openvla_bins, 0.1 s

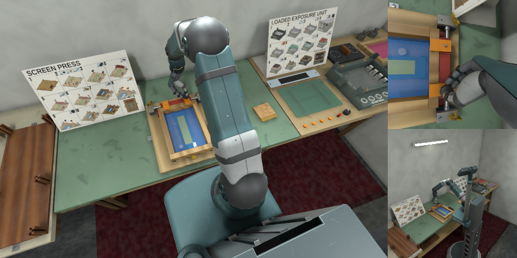R -48 -173 902, 55 61 57, -73 3 68, 15, tips 15 34 123, 23 63 125, 7 64 124. Base. Camera 766, 0 -50 -87

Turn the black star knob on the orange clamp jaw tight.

129 127 128 129 149 164 30 128 129 128 128 128 128 128 128 128 128 128 128
